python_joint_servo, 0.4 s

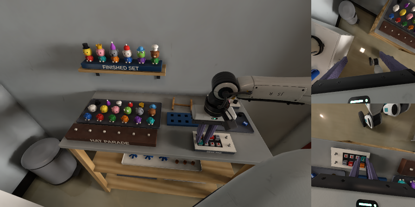R joints 62 85 -73 131 -99 84 80, 316 -347 54, 0 0 -100, 55 83 0, 20. L joints 128 42 -114 76 -64 100 -150, 508 302 312, 0 0 -100, 0 -100 0, 128. Torso joints 322. Base. Head -29 42. Camera 143 -40 517, 65 -36 -67, -48 -88 0
right.servo_j([1.091, 1.476, -1.279, 2.280, -1.728, 1.461, 1.389])
right.gripper.move(0.020)
left.servo_j([2.239, 0.734, -1.987, 1.328, -1.118, 1.743, -2.611])
left.gripper.move(0.128)
torso.move(0.322)
base.move(0.000, 0.000, 0.000)
head.move(-0.500, 0.736)

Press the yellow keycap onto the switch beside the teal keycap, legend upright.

right.servo_j([1.096, 1.523, -1.247, 2.200, -1.680, 1.461, 0.844])
right.gripper.move(0.023)
